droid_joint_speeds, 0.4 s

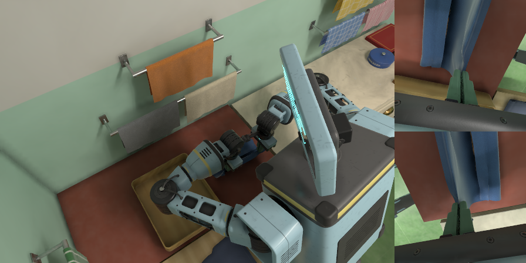R joints 96 29 -86 128 77 -95 13, 334 -79 114, -1 0 -100, 100 -10 -1, 2. L joints 95 32 -84 126 -103 96 -2, 353 95 116, -1 1 -100, -100 9 1, 2. Torso joints 445. Base. Camera -16 511 1220, 45 -32 -83, -61 -79 -3

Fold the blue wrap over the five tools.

[0.02, 0.01, 0.03, -0.06, 0.03, 0.00, -0.07, 0.95, 0.03, -0.01, 0.03, -0.07, 0.03, 0.01, -0.06, 0.95, 0.000, 0.000, 0.000, 0.000]
